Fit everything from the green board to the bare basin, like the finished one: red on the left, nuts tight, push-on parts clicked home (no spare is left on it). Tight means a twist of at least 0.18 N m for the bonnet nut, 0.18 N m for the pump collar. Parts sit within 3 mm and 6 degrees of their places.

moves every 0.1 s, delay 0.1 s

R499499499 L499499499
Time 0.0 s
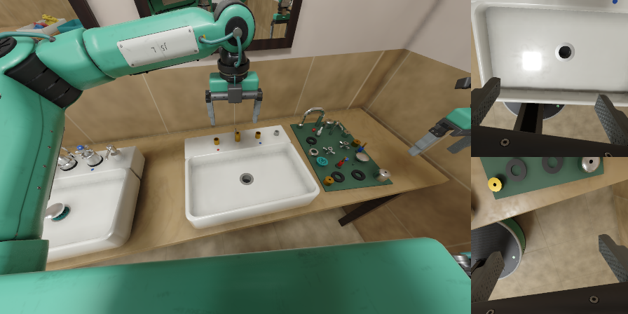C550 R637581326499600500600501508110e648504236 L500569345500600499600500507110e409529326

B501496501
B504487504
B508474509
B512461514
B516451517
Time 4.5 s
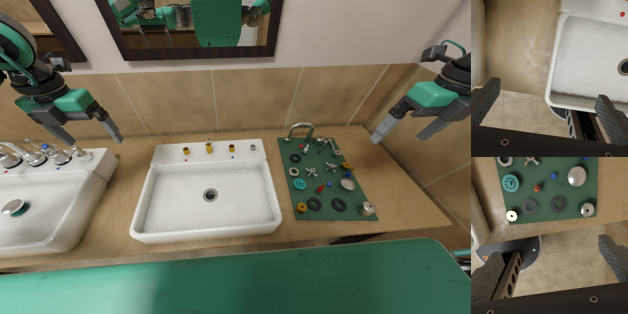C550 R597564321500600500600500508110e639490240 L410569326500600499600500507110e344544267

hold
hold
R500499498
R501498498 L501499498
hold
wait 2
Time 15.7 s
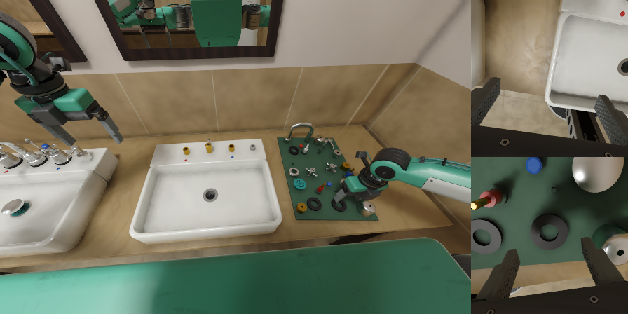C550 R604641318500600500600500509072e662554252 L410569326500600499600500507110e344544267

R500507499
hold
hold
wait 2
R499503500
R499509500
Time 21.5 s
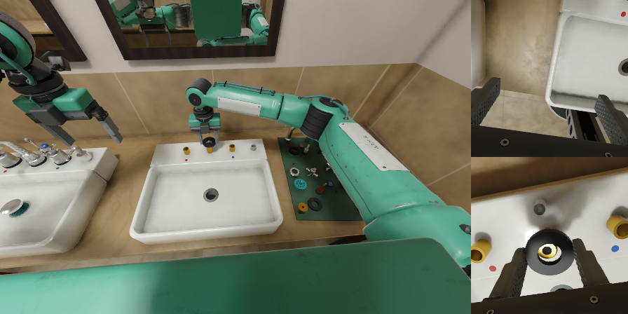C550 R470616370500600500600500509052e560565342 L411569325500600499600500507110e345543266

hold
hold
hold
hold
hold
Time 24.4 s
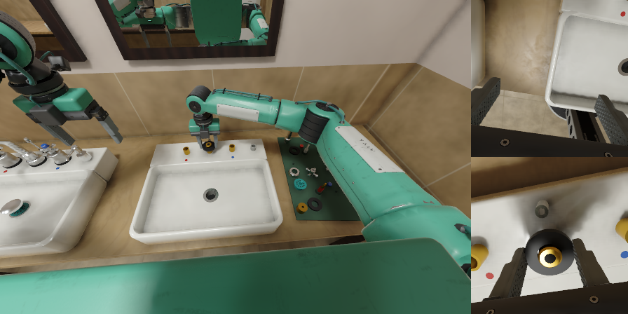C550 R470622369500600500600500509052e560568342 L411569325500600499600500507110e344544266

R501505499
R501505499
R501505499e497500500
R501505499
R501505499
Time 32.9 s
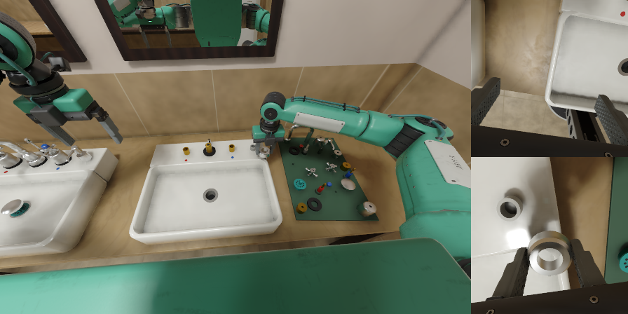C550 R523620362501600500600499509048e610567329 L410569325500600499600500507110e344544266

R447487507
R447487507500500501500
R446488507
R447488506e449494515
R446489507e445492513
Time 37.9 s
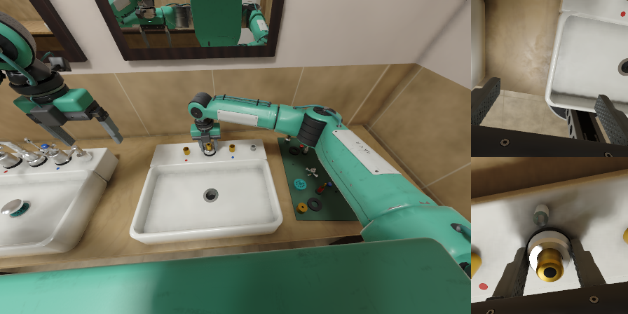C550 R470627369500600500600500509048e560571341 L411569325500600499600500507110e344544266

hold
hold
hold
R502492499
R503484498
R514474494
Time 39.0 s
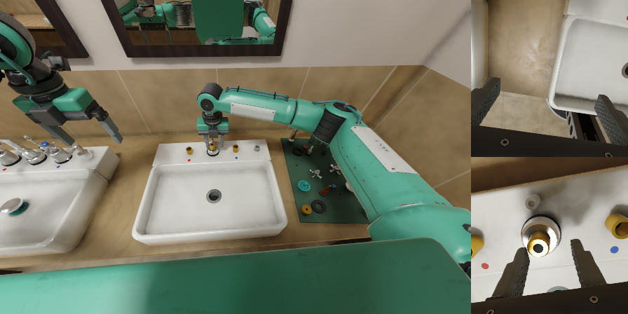C550 R483618362495600501599505509050e584567336 L413571323502600498600499507110e352542263

B497500495
R465510508499499499500
hold
hold
hold
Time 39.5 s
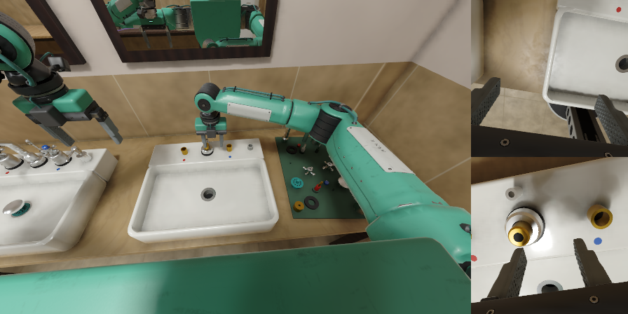C550 R475618367497600501599503510055e568568342 L410570325500600499600500507110e345544266

hold
hold
hold
hold
R498500500
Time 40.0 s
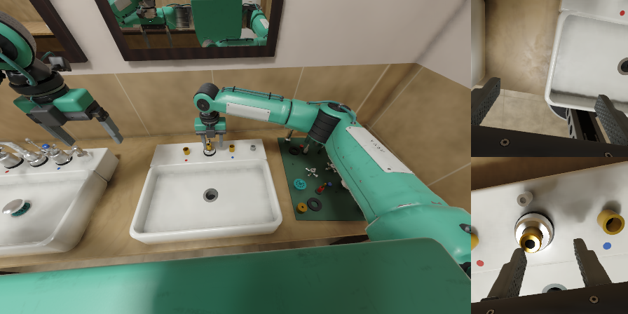C550 R475617366497600501599503510055e566568342 L410569325500600499600500507110e344544266

hold
hold
hold
R507493497
R515488495
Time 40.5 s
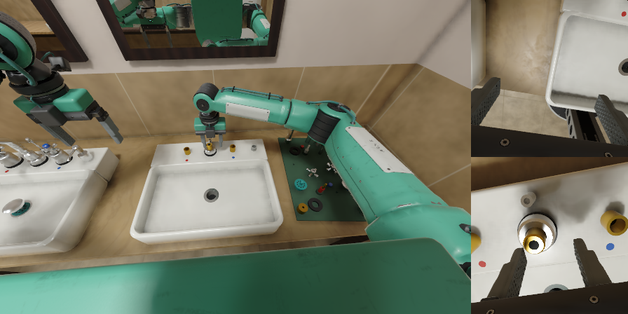C550 R475617366497600501599503510055e568568342 L410569325500600499600500507110e344544266

R532489490
R547495484500500500473e546498494
R556501481
R557505481500500499500
R556509482
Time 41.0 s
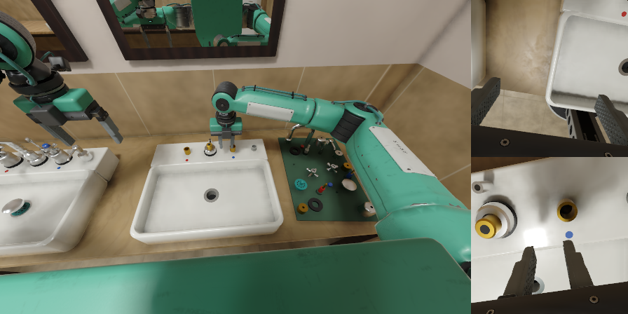C550 R495615360497600501599503510028e591567338 L410569325500600499600500507110e344544266

R557511481
R557511481499500499500
R557510481e550501473
R556510482e549499470
R555510482499501499500e548498467
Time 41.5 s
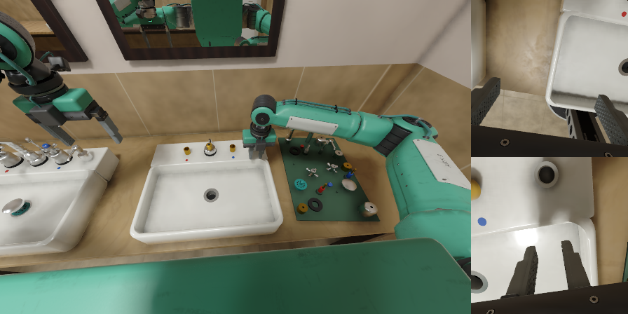C550 R524620351498600501600502510028e619569324 L410569325500600499600500507110e344544266

R556511481
R555511482
R556513482500500499500
R554515482
R549518484
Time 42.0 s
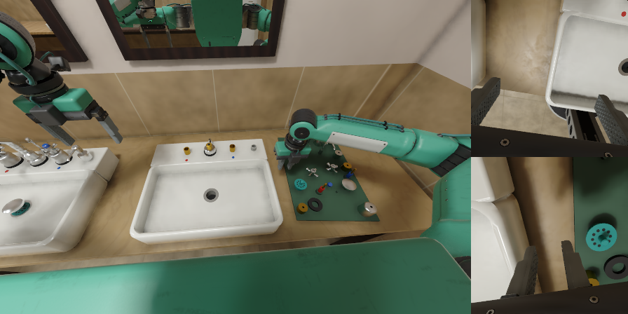C550 R553627342499600501600501509028e641568302 L410569325500600499600500507110e344544266

R542520486
R527518491500500499500
R514515495
R505508498
R501502499
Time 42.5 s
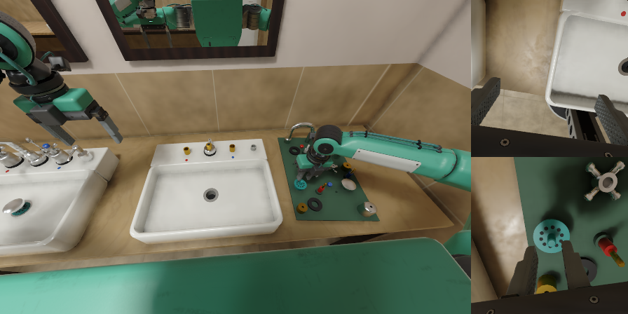C550 R568636338500600500600500509028e649568291 L410569325500600499600500507110e344544266

hold
hold
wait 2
R499500499
hold
hold
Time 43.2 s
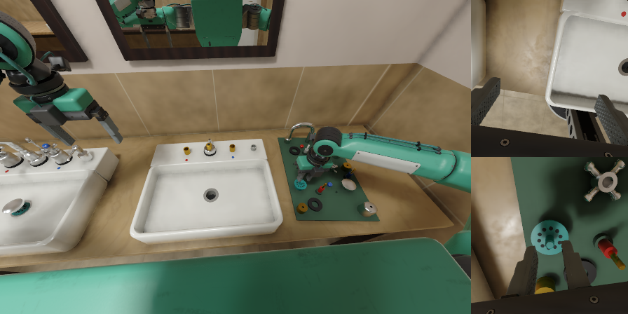C550 R568636338500600501600500509028e649568291 L410569325500600499600500507110e344544266

hold
R500503499
R500509500
R501515500
R501517499e496504504
R500514499
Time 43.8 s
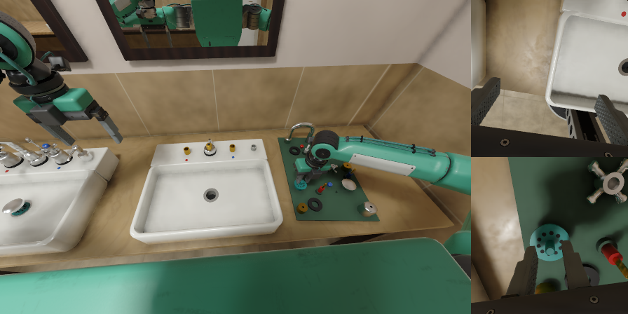C550 R568642338500600500600500509028e648570291 L410569325500600499600500507110e344544266

R500509499500500500500
R500505499
hold
hold
R500499499500500500472
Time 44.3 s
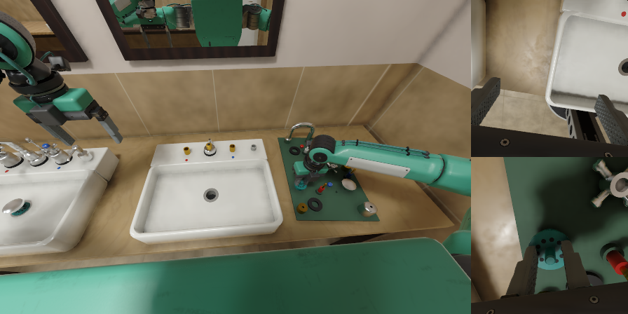C550 R568645338500600500600500509028e648571292 L410569325500600499600500507110e344544266

hold
hold
hold
R501498499
R501492499
R500486499
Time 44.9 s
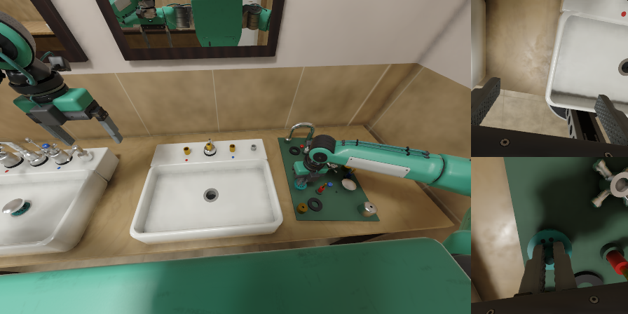C550 R568644338500600500600500509010e648570292 L410569325500600499600500507110e344544266

R499484499
R500486499
R500492499
hold
hold
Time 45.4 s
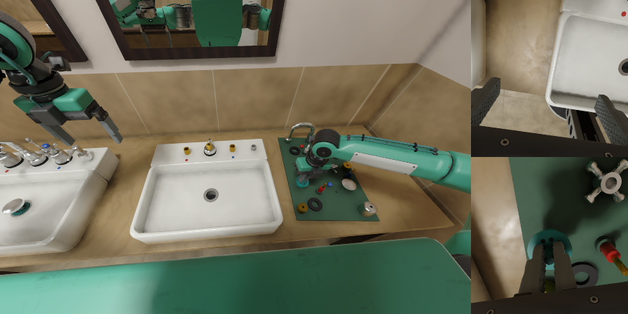C550 R568639338500600500600500509010e648569291 L410569325500600499600500507110e344544266

hold
R500489499
R498478499
R491463499
R481455497
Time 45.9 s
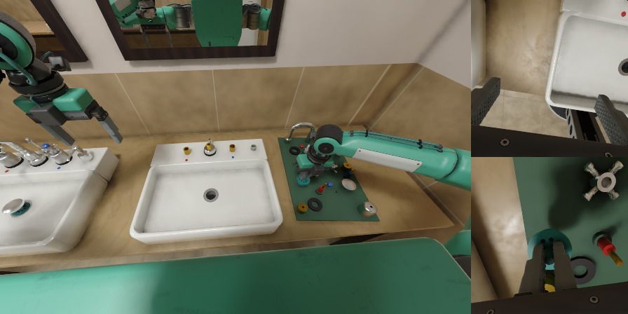C550 R567630338500600500600500509010e648567292 L410569325500600499600500507110e344544266

R468456495e485490527
R457466493e476494537
R449479492e469499543
R444491491
R442500491
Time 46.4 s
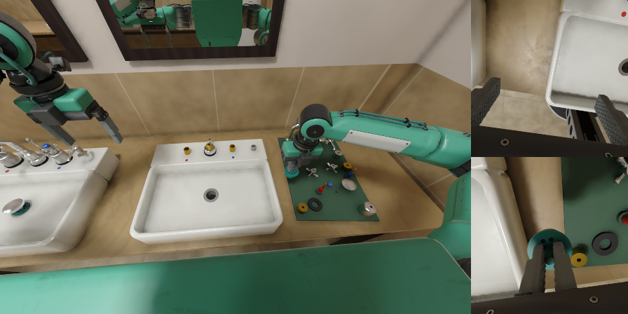C550 R545615334501600500600499509010e635565311 L410569325500600499600500507110e344544266

R443504491
R442506491500500501500
R443506491e447508535
R443506491
R443506491
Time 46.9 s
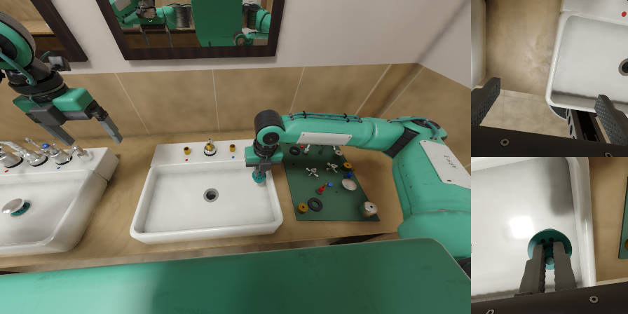C550 R515618330500600500600500509010e608570330 L410569325500600499600500507110e344544266

R444507491
R444508490
R445511491
R447514491e445510509
R453521492e452511505
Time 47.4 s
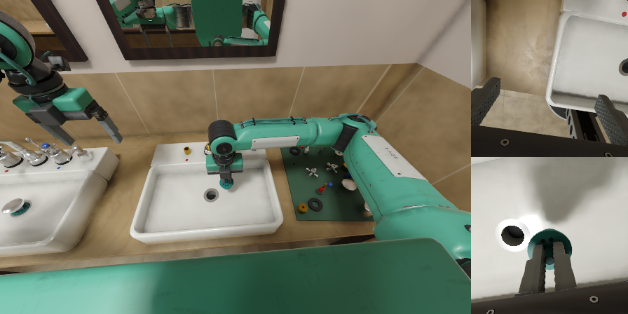C550 R485624325501600500600499509010e577575339 L410569325500600499600500507110e344544266

R464525494
R479523496
R492517498
R499509499
hold
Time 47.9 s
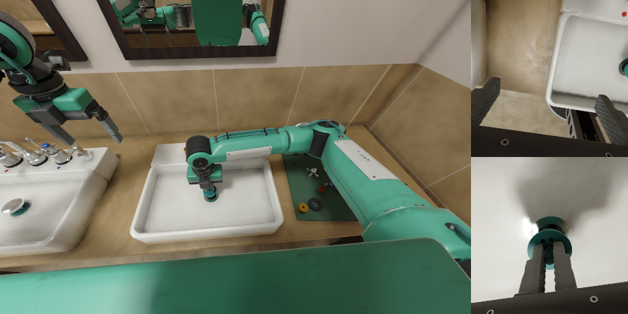C550 R474634324500600500600500509010e567581339 L411569325500600499600500507110e344543266

hold
hold
hold
hold
R503499499
hold
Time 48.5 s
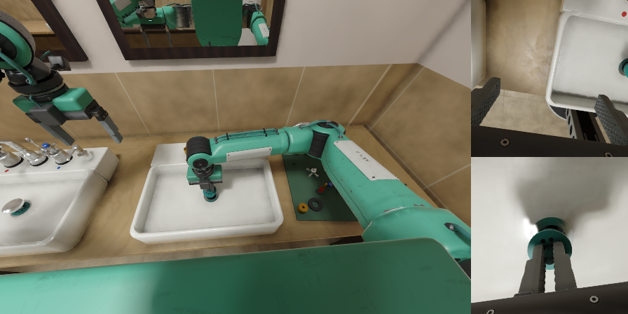C550 R474634324500600500600500509010e567581339 L410569325500600499600500507110e344544266

hold
hold
R501500499
R501502499
R501504499
R501505499
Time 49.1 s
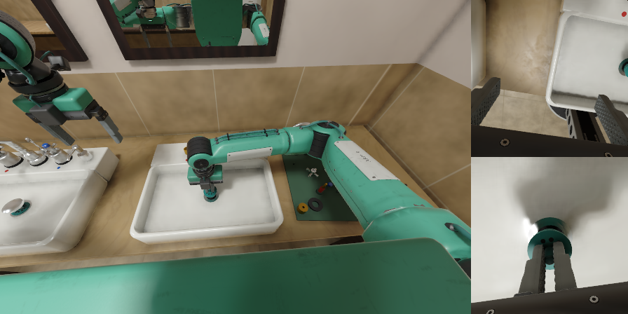C550 R475635324500600500600500509010e567581339 L410569325500600499600500507110e344544266

R501505499
R501505499
R501505499
R501504499
R501504499
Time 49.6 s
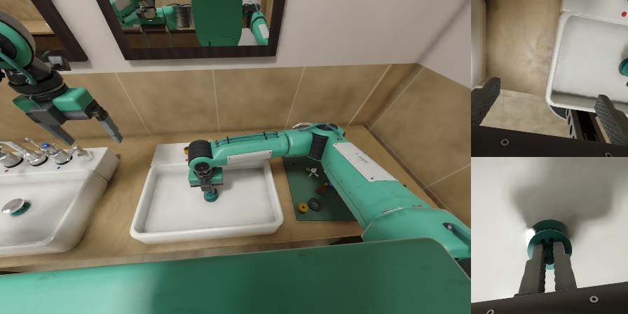C550 R475638323500600500600500509010e567583338 L410569325500600499600500507110e344544266

R501505499
R501505499
R501505499
R501505499
R501505499
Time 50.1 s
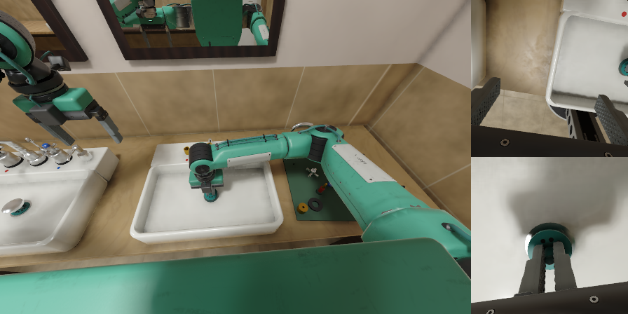C550 R475641323500600500600500509010e567585338 L410569325500600499600500507110e344544266

R501505499
R501505500
hold
hold
hold
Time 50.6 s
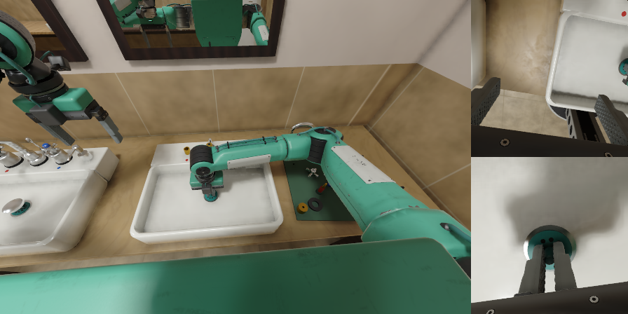C550 R475642324500600500600500509010e567585338 L410569325500600499600500507110e344544267

R501499500
hold
hold
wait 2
R501500499500500500516
hold
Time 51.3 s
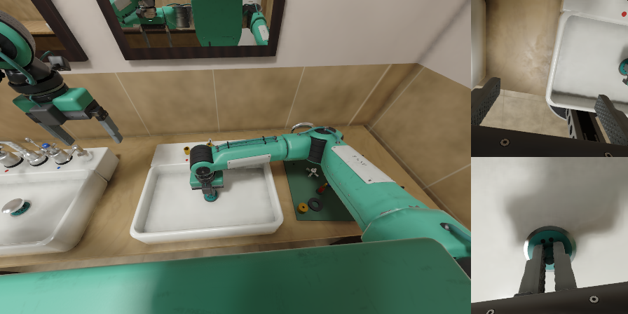C550 R475642324500600500600500509012e567585337 L410569325500600499600500507110e344544266

hold
hold
R501495499
R502487499
R509477499
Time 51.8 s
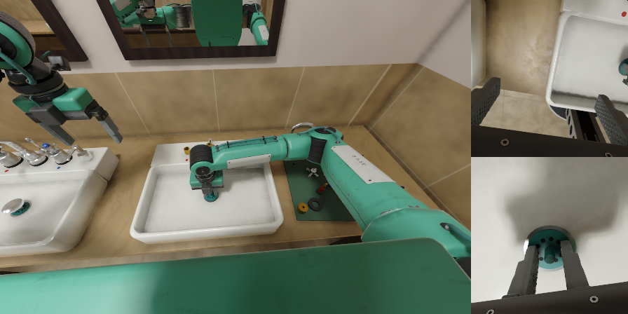C550 R475641324500600500600500509026e568584338 L410569325500600499600500507110e344544266

R521466500
R535464502
R548471504
R555482504500500500540e554487492
R558490504500500500540e558488487
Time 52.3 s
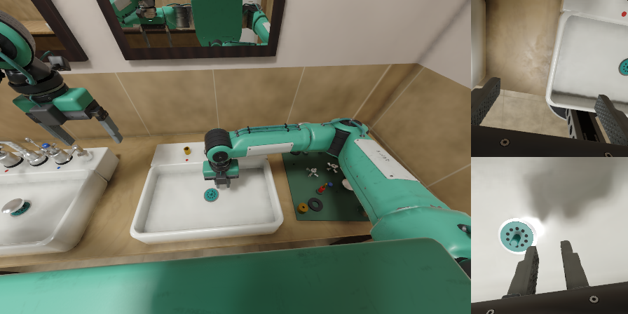C550 R494626325500600500600500509030e587577337 L411569325500600499600500507110e344544266

R558495504500500500540e558491482
R558498503500500499520e557493478
R558499504e558494473
R559499504e557493468
R559499504e553490465
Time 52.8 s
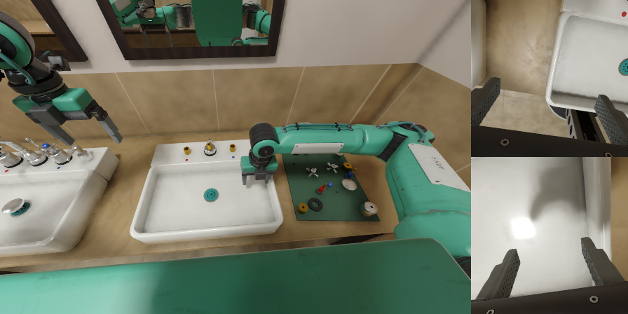C550 R524625328500600501600500509072e617573324 L410569325500600499600500507110e344544266

R559499504e554490460
R559499504e549489457
R558499504e544489455
R558499504e541486453
R559499504
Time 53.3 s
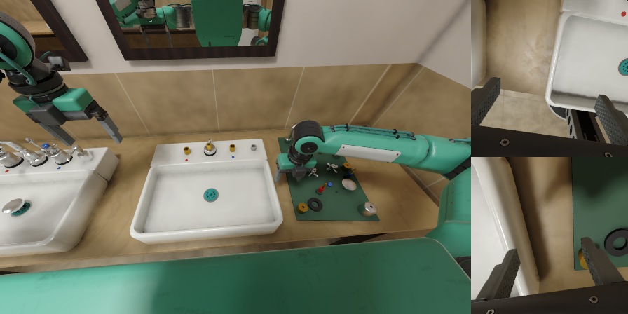C550 R554625331500600500600500509072e643566301 L410569325500600499600500507110e344544266

R558498504
R559499504
R559499504
R558499504
R558499504
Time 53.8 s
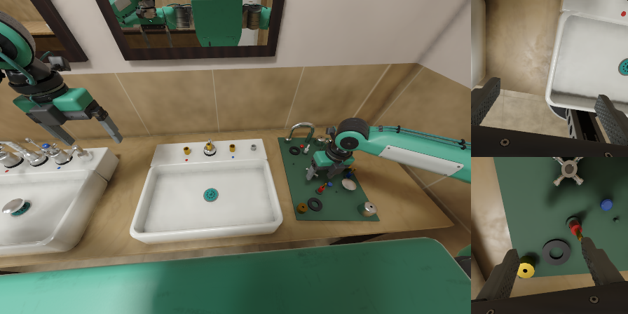C550 R584625334500600500600500509072e657560275 L410569325500600499600500507110e344544266

R558500504
R557504504
R555510504
R551518503
R541528502
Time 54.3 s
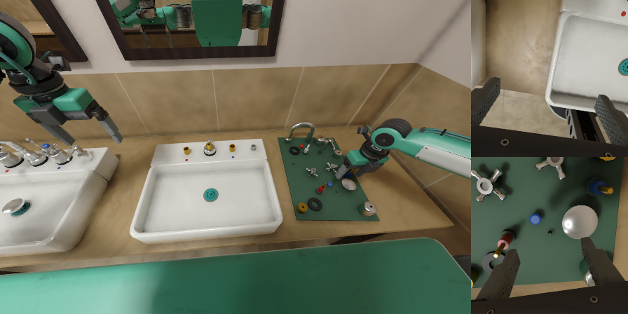C550 R613629337499600500600501509072e661555258 L410569325500600499600500507110e344544267

R527530501
R513523500
R504514499
hold
hold
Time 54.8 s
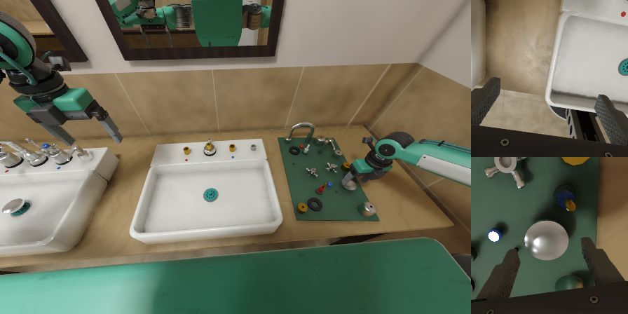C550 R620640337500600500600500509072e661556257 L410569325500600499600500507110e343544267

R499499500
hold
R499501500
R499505500
R498510501
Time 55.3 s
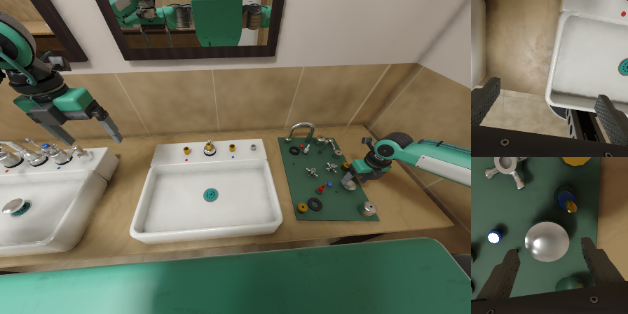C550 R620641338500600500600500509072e661556258 L410569325500600499600500507110e344544267

R498515501
R498516500
R499512499500500499500
R500507499
hold
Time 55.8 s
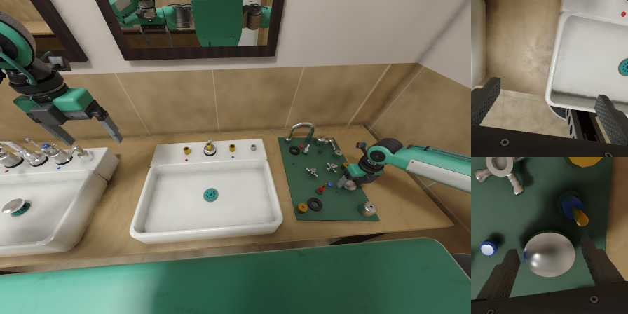C550 R620648338501600500600499509072e660558261 L410569325500600499600500507110e343544267

hold
R500499499500500500460
R500499499500500500460
R500499499500500500460
R499499499500500500490
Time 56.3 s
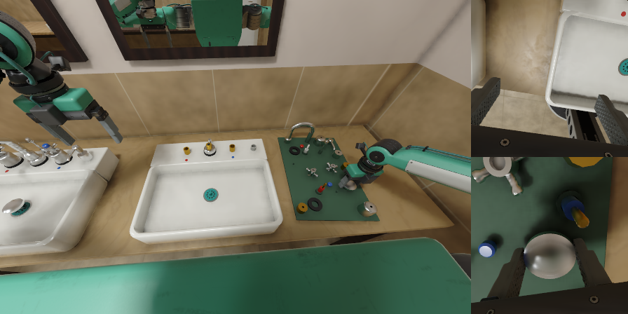C550 R620648338501600500600499509055e660558261 L410569325500600499600500507110e343544267

R499498499500500500490
R499492499500500500490
R500486500
R500484499
R500485499
R500490499
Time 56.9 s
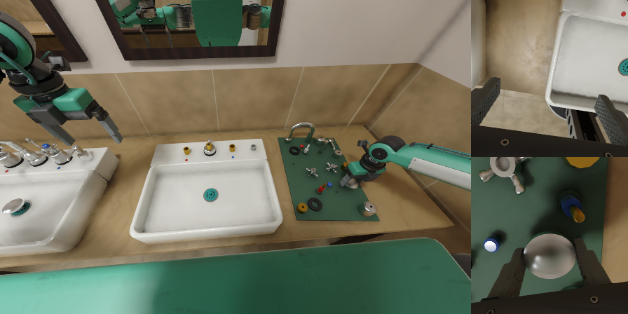C550 R620643338501600500600499509055e661557260 L410569325500600499600500507110e343544267

hold
hold
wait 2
R498499499
hold
hold
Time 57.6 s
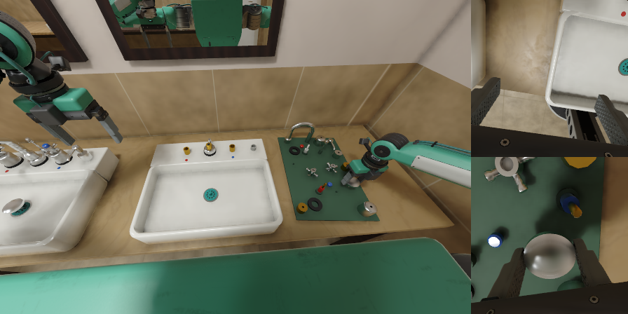C550 R619642338501600500600499509055e661557260 L410569325500600499600500507110e343544267

R499498499
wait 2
R499490499
R496479499
R486465498
R474457497
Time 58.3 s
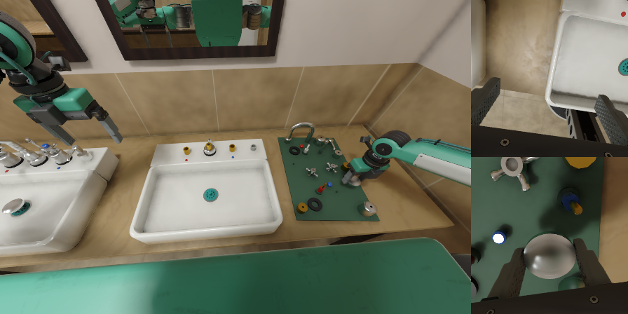C550 R618636338501600500600499509055e661556258 L410569325500600499600500507110e343544266

R461461496
R451471496
R445482495500500501500e494505531
R443489495e491504536
R442494494
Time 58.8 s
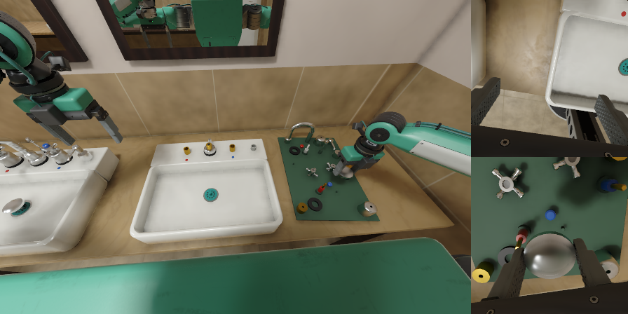C550 R595621336501600500600499509055e658557270 L410569325500600499600500507110e344544267

R442497493
R441498493
R442498494
R441498494
R441498494e466507553
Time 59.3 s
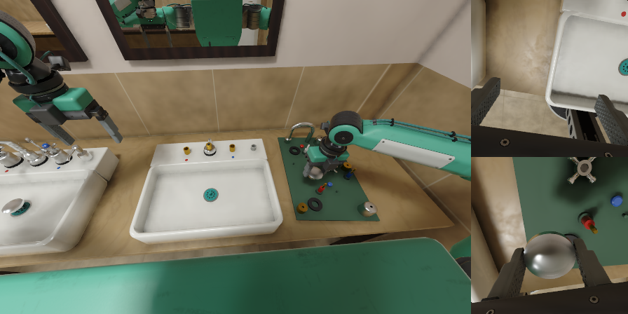C550 R565620333501600500600499509055e647563295 L410569325500600499600500507110e344544266

R442497494e461506552
R442497494
R442498493
R442498494
R442497494
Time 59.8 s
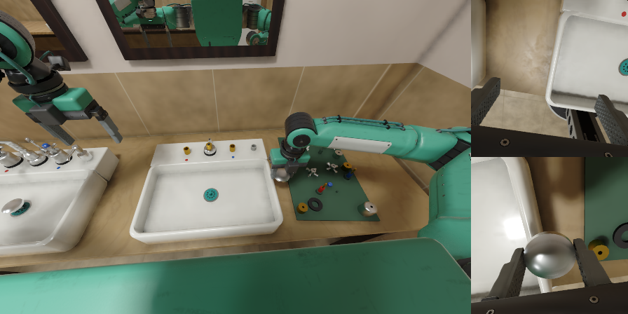C550 R535619330501600500600499509055e624568320 L410569325500600499600500507110e344544266

R442497494e444504537
R442497493e441501533
R442498493
R444499494
R444501494
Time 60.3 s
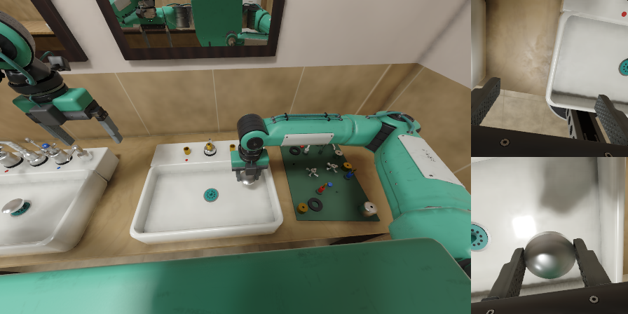C550 R504618326501600500600499509055e593570336 L410569325500600499600500507110e344544266

R445506494
R447513493
R457523495
R468530496
R483527498e483513498
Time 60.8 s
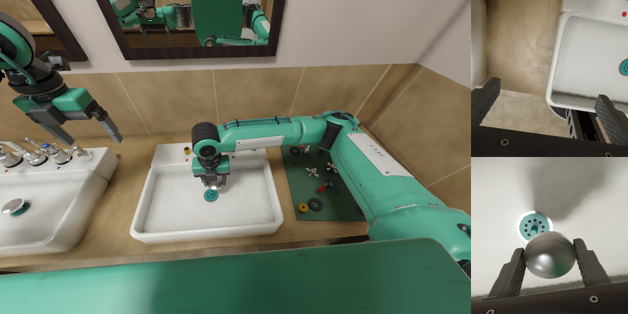C550 R478625324501600500600499509055e568576340 L410569325500600499600500507110e344544266

R495519499
R501509500
hold
R501499499
hold
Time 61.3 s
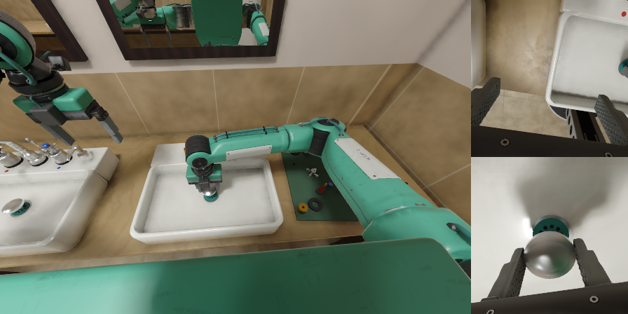C550 R474633323500600500600500509055e566579339 L410569325500600499600500507110e344544266

hold
hold
R502499499
R503499499
hold
hold
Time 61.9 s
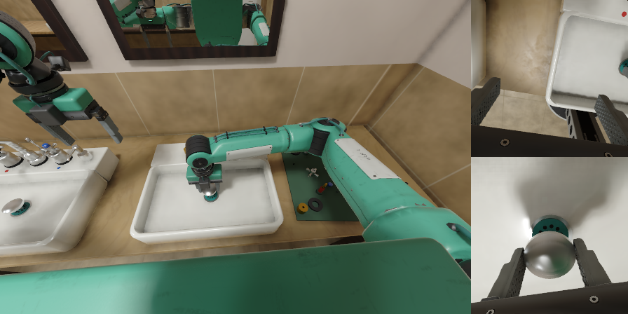C550 R475633323500600500600500509055e567579339 L410569325500600499600500507110e344544266

hold
R501500499
R501501499
R501503500
R501504500
R501504499
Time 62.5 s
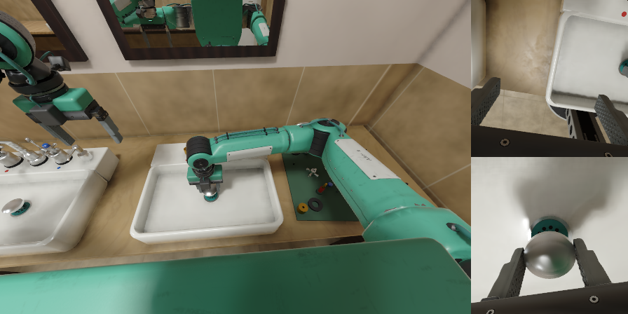C550 R475634323500600500600500509055e567579339 L410569325500600499600500507110e344544266

R501505499
R501505499
R501505499
R501505499
R501505499
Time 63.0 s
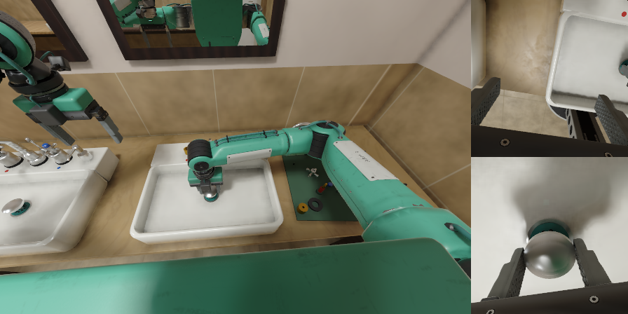C550 R475637323500600500600500509055e567581339 L410569325500600499600500507110e344544266

R501505499
R501505499
R501504499
hold
R501499499
